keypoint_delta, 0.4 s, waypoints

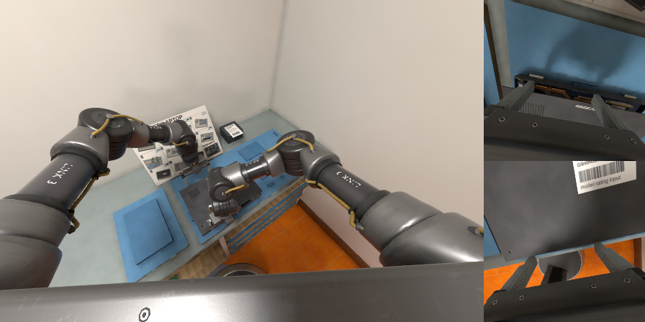R -74 689 237, -7 99 11, 82 0 58, 110. L -217 687 439, 6 99 -10, 82 1 58, 110. Base. Camera 1591, 0 78 62, 100 0 0

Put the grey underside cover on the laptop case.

R497512501498499502497500504 L501515497504499497504501497 B500500500
